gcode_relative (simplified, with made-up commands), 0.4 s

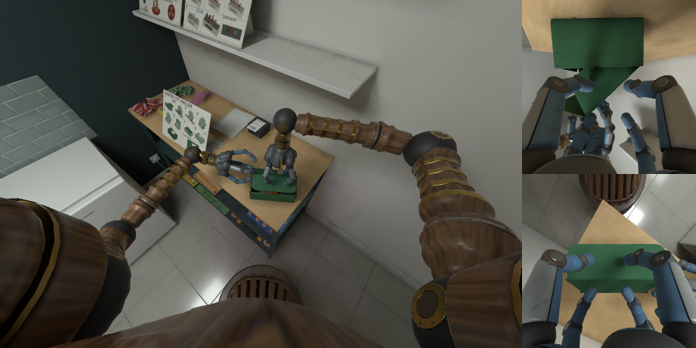R 563 -31 200, -12 -1 -99, 71 70 -9, 79, tips 0 -49 179, 50 0 179, 0 49 179, -50 0 179. L 625 104 151, 2 -95 -32, 72 23 -65, 81, tips 0 50 179, 49 0 179, 0 -51 179, -50 0 179. Base. Head 5 55. Camera 111 11 860, 57 5 -82, 9 -100 0

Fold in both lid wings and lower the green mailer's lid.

T1 G91 G1 X-0.6 Y-1.5 Z0.3 A0.0 B0.0 C0.0 S79.1
T2 G91 G1 X-0.7 Y-1.2 Z0.5 A0.0 B0.0 C0.0 S80.2
T2 M100 (middle) 0.0 1.1 -1.1
M100 (base) -0.1 -0.1 0.0
